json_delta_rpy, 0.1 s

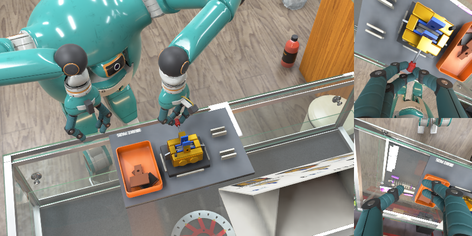R 415 -172 148, 12 -4 -99, -7 100 -5, 36, tips 0 -27 146, 12 26 147, -12 26 146. L 472 48 94, -1 0 -100, 12 -99 0, 0, tips 0 7 144, 12 -16 147, -12 1 142. Camera 1065 -325 1054, -50 32 -81, 55 83 -1

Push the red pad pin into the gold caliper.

{"left": {"position": {"x": 1.0, "y": -0.1, "z": -0.1}}}
